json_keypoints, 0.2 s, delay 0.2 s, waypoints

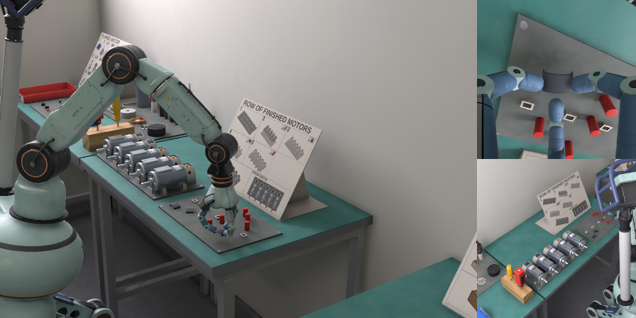R 339 -363 828, 0 0 -100, 12 99 0, 29, tips 0 -25 133, 20 14 133, -16 9 130. Base. Camera -571 -1835 1722, 51 78 -36, 84 -55 0
{"arm": {"points": [338.3, -362.9, 948.0, 336.1, -387.2, 828.0, 341.7, -339.0, 827.9], "thumb": [0.0, -24.5, 132.8], "index": [19.9, 14.2, 133.0], "middle": [-15.6, 8.5, 130.2]}, "base": [0.0, 0.0, 0.000]}

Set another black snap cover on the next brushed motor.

{"arm": {"points": [361.4, -281.6, 982.3, 358.5, -297.4, 862.2, 364.5, -264.4, 862.4], "thumb": [0.0, -20.3, 130.5], "index": [16.0, 8.8, 130.1], "middle": [-15.3, 8.2, 129.9]}, "base": [-0.3, 0.3, 0.000]}
